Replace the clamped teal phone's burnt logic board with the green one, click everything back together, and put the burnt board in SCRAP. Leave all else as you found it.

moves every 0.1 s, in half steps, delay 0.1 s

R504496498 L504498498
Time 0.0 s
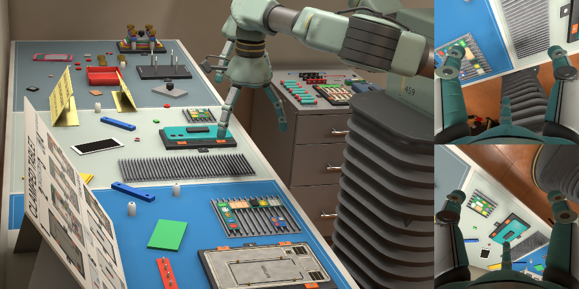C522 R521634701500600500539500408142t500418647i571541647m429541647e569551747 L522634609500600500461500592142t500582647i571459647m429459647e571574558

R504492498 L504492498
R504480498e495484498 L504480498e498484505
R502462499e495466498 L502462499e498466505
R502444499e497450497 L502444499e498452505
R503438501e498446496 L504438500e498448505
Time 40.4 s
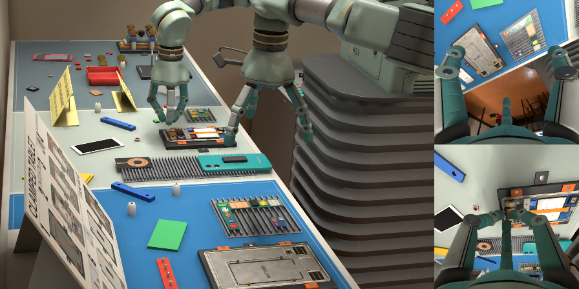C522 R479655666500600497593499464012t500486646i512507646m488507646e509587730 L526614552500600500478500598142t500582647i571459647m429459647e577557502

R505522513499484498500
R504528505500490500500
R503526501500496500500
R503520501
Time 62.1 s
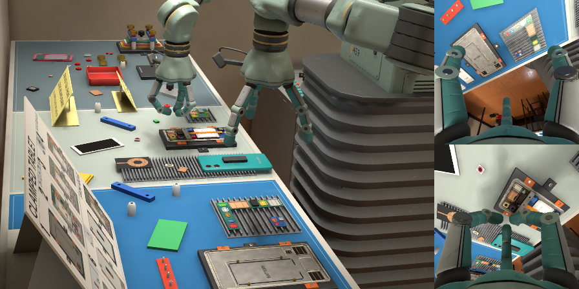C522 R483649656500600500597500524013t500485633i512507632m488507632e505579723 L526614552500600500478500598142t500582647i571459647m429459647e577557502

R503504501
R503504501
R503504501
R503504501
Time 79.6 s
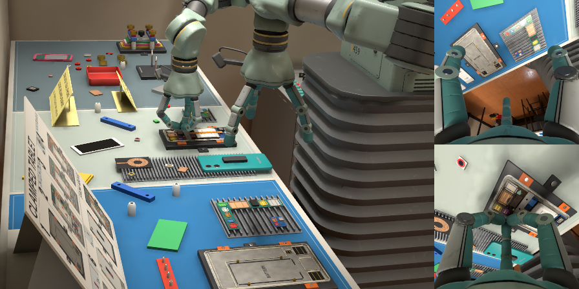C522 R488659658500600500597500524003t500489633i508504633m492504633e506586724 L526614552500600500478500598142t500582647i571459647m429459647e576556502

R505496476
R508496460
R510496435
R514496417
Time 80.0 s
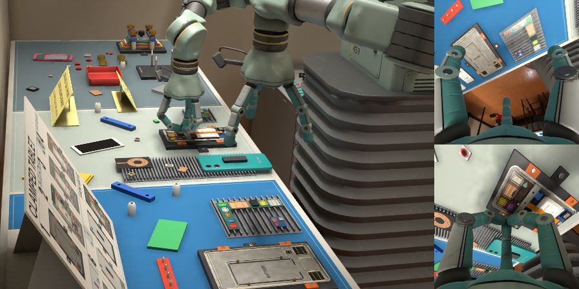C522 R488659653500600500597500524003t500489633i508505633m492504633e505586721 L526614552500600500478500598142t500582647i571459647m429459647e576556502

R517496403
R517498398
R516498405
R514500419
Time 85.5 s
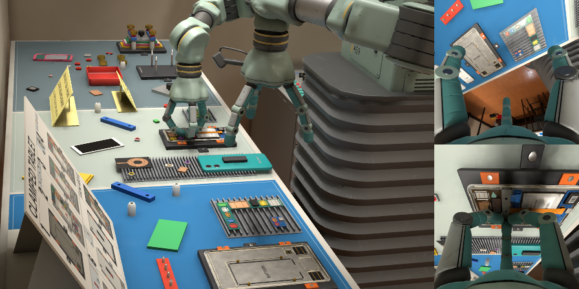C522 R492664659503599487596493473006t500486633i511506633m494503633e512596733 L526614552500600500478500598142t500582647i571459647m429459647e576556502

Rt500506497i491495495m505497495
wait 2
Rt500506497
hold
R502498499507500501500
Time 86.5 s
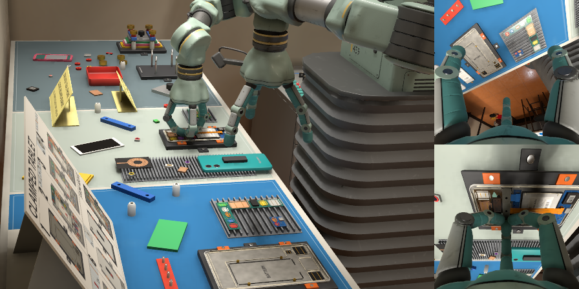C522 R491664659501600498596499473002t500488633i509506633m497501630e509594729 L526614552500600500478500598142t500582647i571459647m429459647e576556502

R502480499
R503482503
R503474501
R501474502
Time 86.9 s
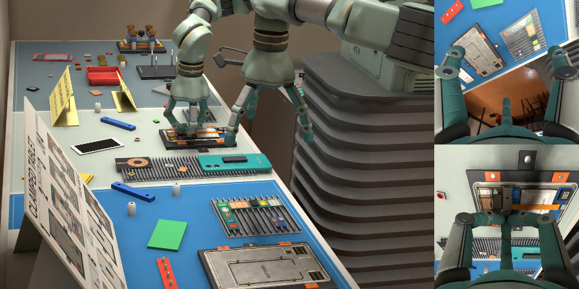C522 R491661659500600500596500472001t500488633i508506633m497501630e508592727 L526614552500600500478500598142t500582647i571459647m429459647e576556502

hold
hold
hold
R502494499501492502500
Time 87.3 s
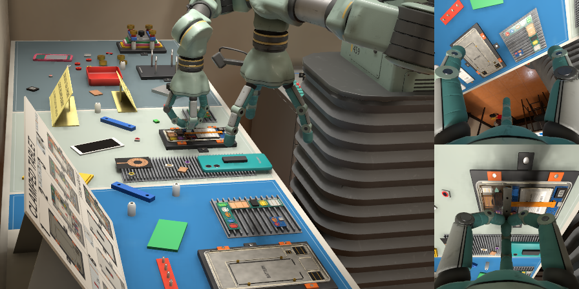C522 R491659659500600500596500472001t500488633i508506633m497501630e508590727 L526614552500600500478500598142t500582647i571459647m429459647e576556502

R498490496501482502500
R493488488500472500500
R486490476500464500500
R475494459500460500500
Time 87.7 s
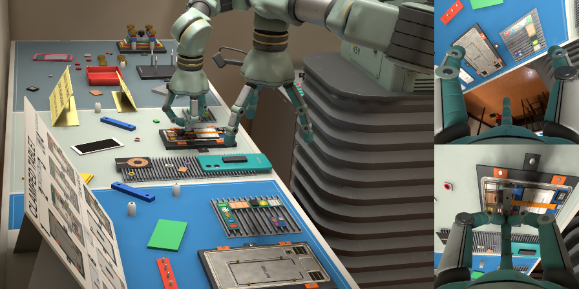C522 R490657658500600500599500484001t500488633i508506633m497501630e507589726 L526614552500600500478500598142t500582647i571459647m429459647e576556502

R466496443500458500500
R456496429500458500500
R454496424500458500500
R451496421498458501500
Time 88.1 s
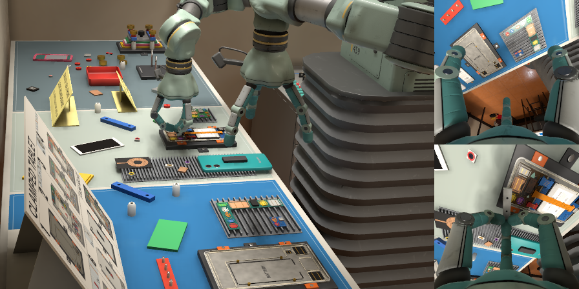C522 R483657647500600500599500510001t500488633i508506633m497501630e503587716 L526614552500600500478500598142t500582647i571459647m429459647e576556502

R452498420498458501500
R451498421498458501500
R451498423500458500500
R456496429500458500500
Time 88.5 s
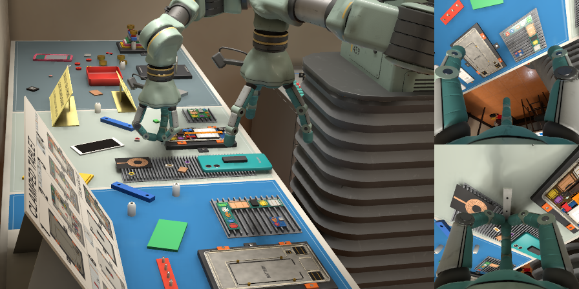C522 R474657632501600500593499536001t500488633i508506633m497501630e499586699 L526614551500600500478500598142t500582647i571459647m429459647e576556502

R463498440498458501500
R473506455498458501500
R482516473498460501500
R492528486498466501500
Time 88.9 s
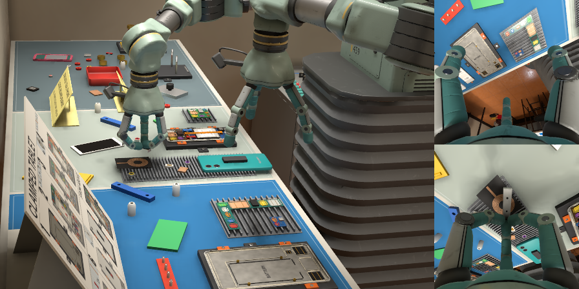C522 R467658622501600500580499559001t500488633i508506633m497501630e499585684 L526614551500600500478500598142t500582647i571459647m429459647e576556502

R498534496498472501500
R500534500
R501524502499492498500
R501514502497498486500
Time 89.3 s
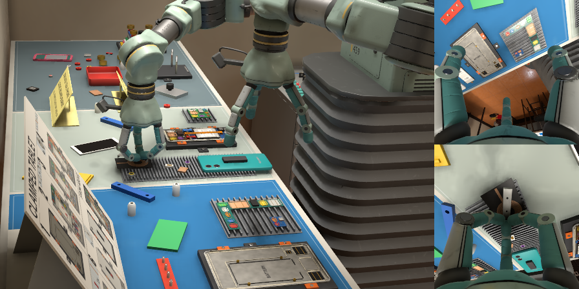C522 R466664620501600500570499571001t500488633i508506633m497501630e499588681 L526614551500600500478500598142t500582647i571459647m429459647e576556502

R500504504492500475500t500506496m504498497
R500500504493500477500t500503497i496496496m500501499
Rt500497499i503501498m492505501
Rt500492501i508504500m487508503
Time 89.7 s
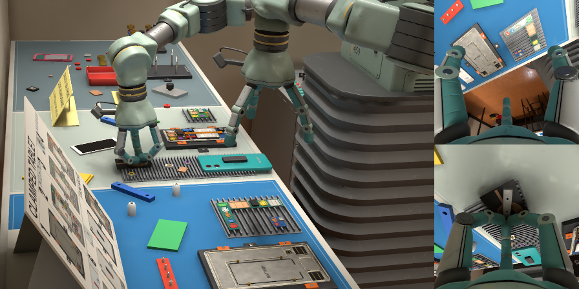C522 R466665620513599496569494572002t500488632i508506632m496501630e500590678 L526614551500600500478500598142t500582647i571459647m429459647e576556502

Rt500492501i509504501m488508503
Rt500493501i509504502m491506502
Rt500498500i504502501
Ri501500500m496502501
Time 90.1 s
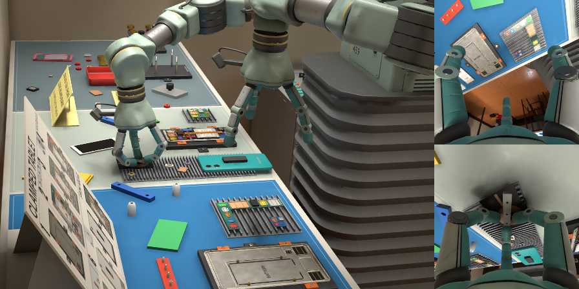C522 R466666620514599496569493572023t500480633i517510633m484509632e500591678 L526614551500600500478500598142t500582647i571459647m429459647e576556502

hold
Rm499500501
Rm501500500
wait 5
R504498505m501499500
hold
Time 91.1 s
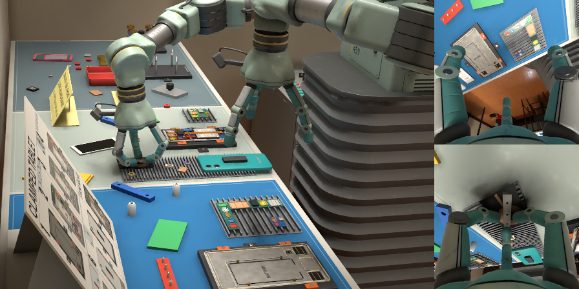C522 R466665620514599496569493572025t500480633i518510633m482510633e500591678 L526614551500600500478500598142t500582647i571459647m429459647e576556502

hold
hold
R503486501
R503476503500504500500t500504500i496498500m503498501
R504462505500518500500t500505500m504498500
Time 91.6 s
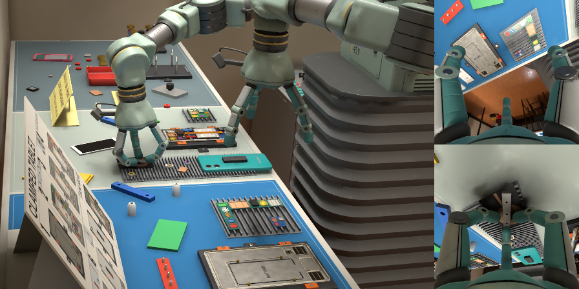C522 R466665621514599496569493572024t500480633i518510633m483509632e500591678 L526614551500600500478500598142t500582647i571459647m429459647e576556502

R509460511503532501500t500505500i496498500m504498500
R515468520503542503500t500501499i498499499m502499499
R521482530503544503500t500503497i494497496m506497496
R528492538503544503500t500501499i498499499m502499499
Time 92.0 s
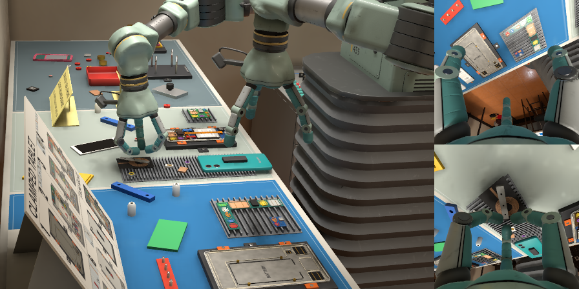C522 R467659622513599495580493559015t500485633i514508632m487507633e499587682 L526614551500600500478500598142t500582647i571459647m429459647e576556502

R533496545503544501500t500504498i494497496m506497496
R537498550504544500500t500507497i492495495m508495495
R538498551504544500500t500499501i500500501m500500501
R538498551505544502500t500497503i504502504m495503504
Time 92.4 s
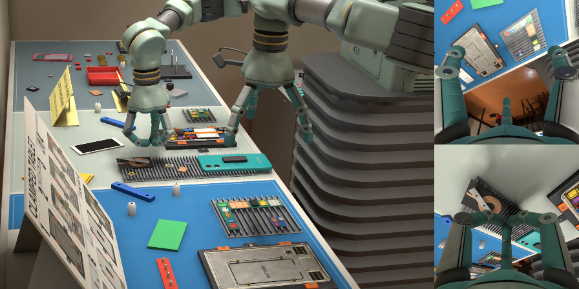C522 R473658629510599494593493535003t500489630i508505629m493504629e499587694 L526614551500600500478500598142t500582647i571459647m429459647e576556502

R538498551503544503500
R538498551503544501500i503502502
R538498551504544500500
R538498551504544500500
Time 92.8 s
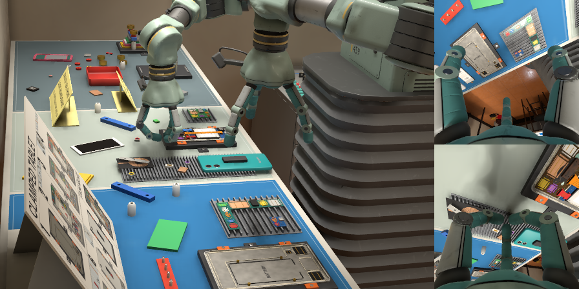C522 R479658638507600494600494508011t500486632i511506632m488507632e501588706 L526614551500600500478500598142t500582647i571459647m429459647e577556502

R537498550505544502500
R537498550503544503500
R537498550505544502500
R537498550504544500500
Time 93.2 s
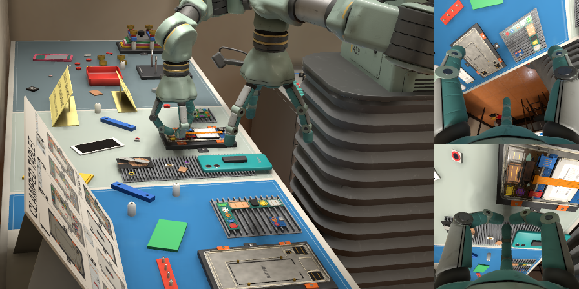C522 R486659647504600496598495480012t500486633i512507632m488507632e504589716 L526614551500600500478500598142t500582647i571459647m429459647e576556502

R537498548504544500500
R533498545503544503500
R528498538503544503500
R519502527503544503500
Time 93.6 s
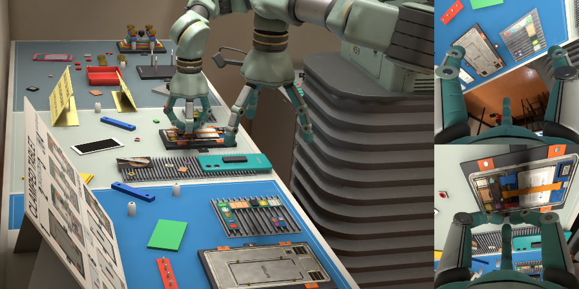C522 R492659655502600497589497454012t500486633i512507632m488507633e507591725 L526614552500600500478500598142t500582647i571459647m429459647e576556502

R513508516504542500500
R507520508504534500500
R503526503503524501500
R503528501501514502500
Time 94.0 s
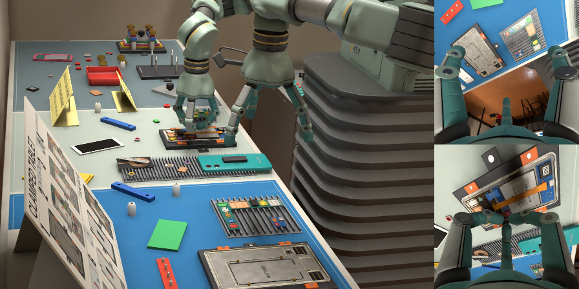C522 R495660659500600500574499432012t500486633i512507632m488507633e509593728 L526614552500600500478500598142t500582647i571459647m429459647e576556502

R503522501
R503512501
hold
hold
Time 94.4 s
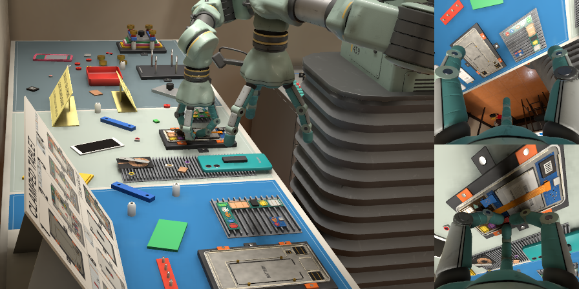C522 R495665659500600500569500428012t500486633i512507632m488507633e509597728 L526614552500600500478500598142t500582647i571459647m429459647e576556502

Rt500505500i497498501m504498500
hold
Rt500505500i497498501m504497500
Rt500501500i497498501m504497500
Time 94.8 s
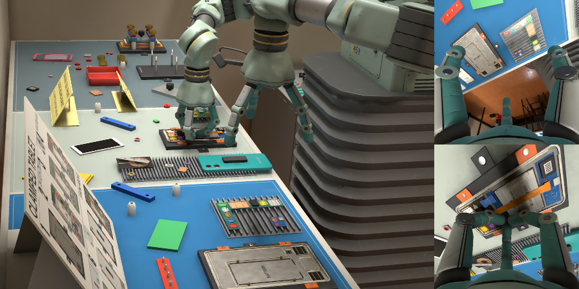C522 R495665659500600500569500428006t500490633i509505632m490506633e509597728 L526614552500600500478500598142t500582647i571459647m429459647e576556502

Ri501500501m504497500
Rt500503498i498499499m503498498
Rt500507495i493497495m507496493
Rt500510493i488494491m511494489
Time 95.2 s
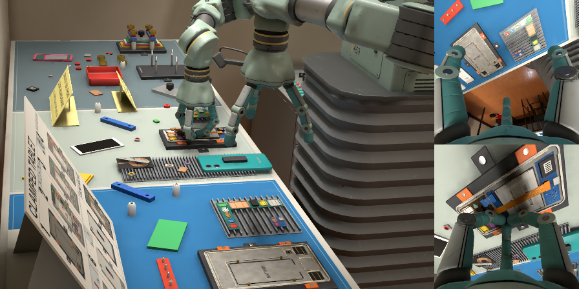C522 R495665659500600500569500428004t500490633i509505632m492504634e509596728 L526614551500600500478500598142t500582647i571459647m429459647e576556502

Rt500510493i488493491m512493489
Rt500510493
R504498500m512491490
R504494500
R504490500
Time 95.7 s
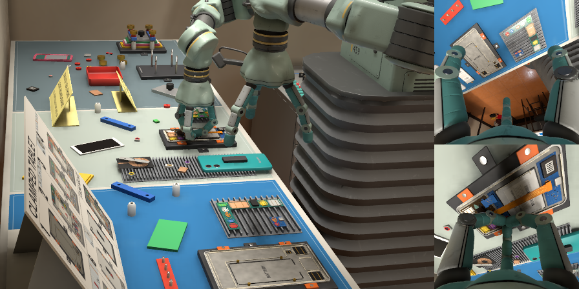C522 R494665659499600500569500428000t500491632i505503630m492506633e509597728 L526614552500600500478500598142t500582647i571459647m429459647e576556502

R503486501
R503482501
R503482501
R503480501t500507496i495497496m509493493
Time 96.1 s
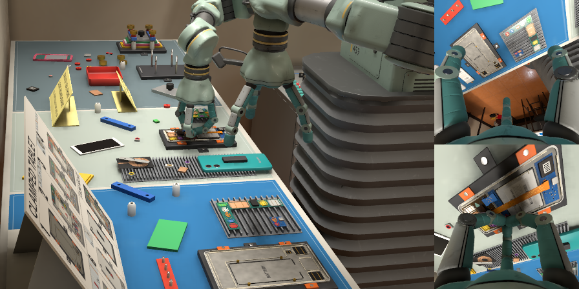C522 R495663659500600500569500428000t500491632i505503630m493506633e509596728 L526614552500600500478500598142t500582647i571459647m429459647e576556502

R501474502t500504498i498499498m506494495
R501474502
R503482501
Rt500505497
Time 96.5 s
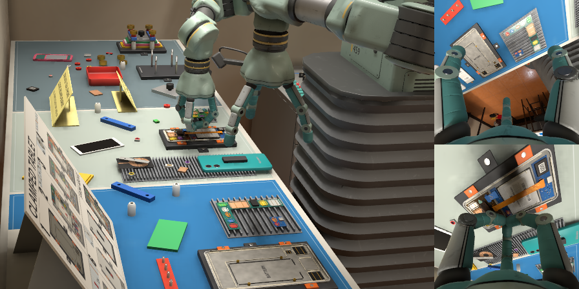C522 R495659659500600500569500428000t500491633i506503631m493505633e509593728 L526614552500600500478500598142t500582647i571459647m429459647e576556502

hold
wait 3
R500498500
R499498498
hold
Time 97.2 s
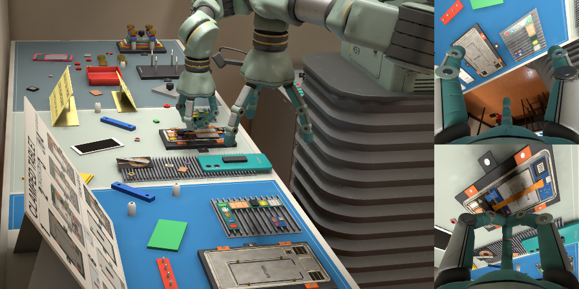C522 R495659659500600500569500428000t500491633i506503631m493505633e509593728 L526614552500600500478500598142t500582647i571459647m429459647e576556502

hold
hold
R501496497500506500500
R499496492500512500500
R495496476500518500500
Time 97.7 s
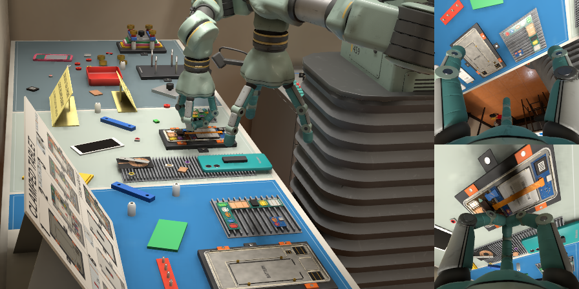C522 R494659659500600500568500427000t500491633i506503631m493505633e508593727 L526614552500600500478500598142t500582647i571459647m429459647e576556502

R487496458500522500500
R477496432500522500500
R468498411500522500500
R463498394500522500500
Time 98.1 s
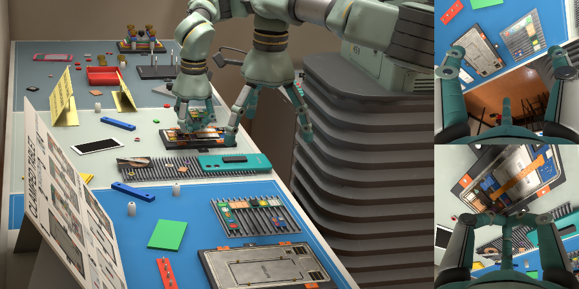C522 R492658652500600500559500419000t500491633i506503631m493505633e506594721 L526614552500600500478500598142t500582647i571459647m429459647e576556502

R462498386500522500500
R462496384500524500500i497498498m505493495
R462496386500524500500
R465496398499522503500t500506497i496498497m507492494
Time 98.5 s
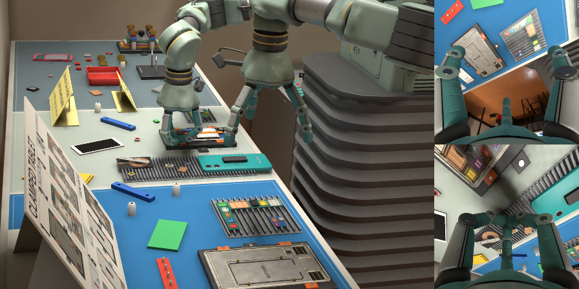C522 R485659632501600501547500412000t500491633i506503631m493505633e501596700 L526614551500600500478500598142t500582647i571459647m429459647e576556502

R470498411499522503500t500507496i494497496m508492493
R478504435499522503500t500508495i493496495m509491491
R486514456498522501500t500505497i497498498m506493495
R494526479498520501500
